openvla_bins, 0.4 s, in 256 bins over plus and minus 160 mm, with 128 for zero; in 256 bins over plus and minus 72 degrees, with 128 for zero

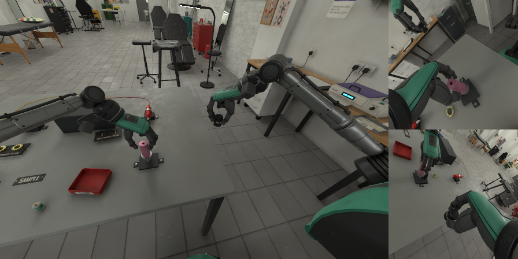R 87 -37 492, -4 74 67, -81 -41 41, 23, tips 16 27 124, 24 65 125, 7 66 125, -10 43 56, -22 42 51. L -192 61 518, -4 75 66, -99 6 -12, 37, tips 15 -21 124, 24 -73 126, 6 -73 126, -10 -40 66, -21 -39 59. Base. Head -20 34. Camera 1292, 5 -75 -67

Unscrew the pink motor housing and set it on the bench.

128 128 128 128 128 128 19 128 128 128 128 128 128 128 128 128 128 128 128 128 128 128 129 127 128 126 174 168 68 128 124 128 128 134 128 128 134 128 128 128 128 128 128 128 128 128 128 128 128
